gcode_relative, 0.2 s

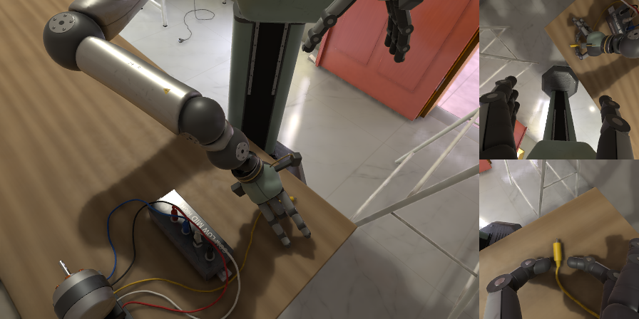R 508 -33 10, -2 57 -82, 98 17 10, 22, tips 0 -21 129, 23 102 129, 0 19 130, -23 102 130. L 409 43 346, 0 0 -100, 0 -100 0, 126, tips 0 76 145, 23 -74 147, 0 -74 147, -23 -74 147. Base. Camera 878 -200 634, -61 10 -78, 7 100 7

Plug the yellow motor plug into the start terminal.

T1 G91 G1 X-0.1 Y-0.4 Z-4.6 A0.0 B0.0 C0.0 S21.9
